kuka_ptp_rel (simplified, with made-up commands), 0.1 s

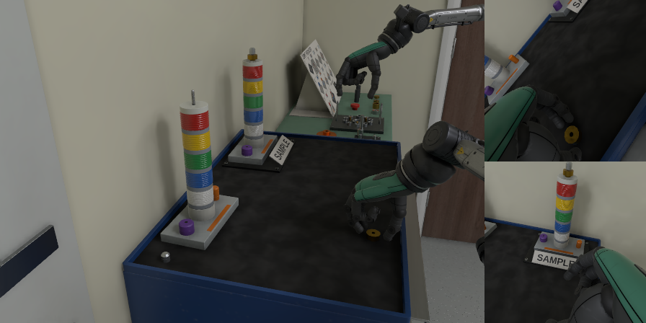R joints 53 96 -48 131 -96 44 -121, 426 -253 171, 7 49 -87, 99 -14 0, 39, tips 15 9 125, 15 84 126, 6 44 74, -10 40 66, -21 39 59. L joints 55 69 -74 139 39 -62 52, 362 128 25, 1 -1 -100, -91 42 -1, 34, tips 15 -22 125, 24 -71 126, 6 -72 125, -10 -40 66, -22 -39 60. Torso joints 351. Base. Camera 399 823 461, 26 -87 -41, -96 -28 -3

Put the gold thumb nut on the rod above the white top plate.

R: PTP_REL {A1 -0.01, A2 0.08, A3 -0.04, A4 -0.03, A5 0.11, A6 -0.10, A7 -0.11}
R: GRIP(39.5)
L: PTP_REL {A1 -0.36, A2 -0.26, A3 -0.24, A4 -0.24, A5 -0.66, A6 0.15, A7 0.18}
L: GRIP(24.8)
L: SET_thumb({thumb_x 0.1, thumb_y -2.3, thumb_z 0.0})
L: SET_index({index_x 0.0, index_y 1.5, index_z 0.0})
L: SET_middle({middle_x 0.0, middle_y 1.5, middle_z 0.0})
